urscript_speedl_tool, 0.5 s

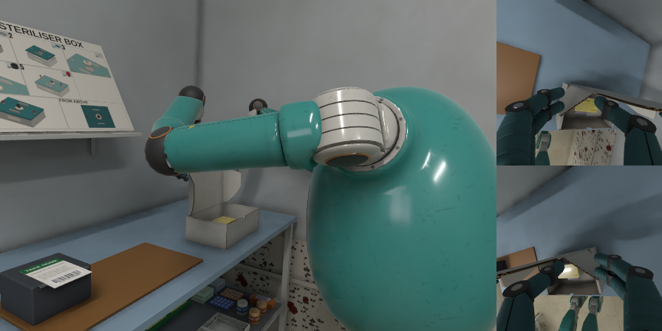R -54 169 1243, -39 91 -14, 59 36 72, 43, tips 0 -31 145, 12 30 147, -12 29 146. L -179 166 1003, -10 91 40, 28 -36 89, 43, tips 0 31 145, 12 -29 146, -12 -30 147. Base. Camera 398, 1 14 99, 100 -5 0

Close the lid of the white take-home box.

speedl(in_tool([0.051, -0.003, -0.005, 0.01, -0.22, 0.65]), a=5) # right
rq_move(167) # right
set_thumb([0.000, 0.000, 0.000]) # right
set_index([0.000, 0.000, 0.000]) # right
set_middle([0.000, 0.000, 0.000]) # right
speedl(in_tool([0.049, 0.004, -0.004, -0.01, -0.24, -0.65]), a=5) # left
rq_move(167) # left
set_thumb([0.000, 0.000, 0.000]) # left
set_index([0.000, 0.000, 0.000]) # left
set_middle([0.000, 0.000, 0.000]) # left
set_base([0.000, 0.000, 0.000])
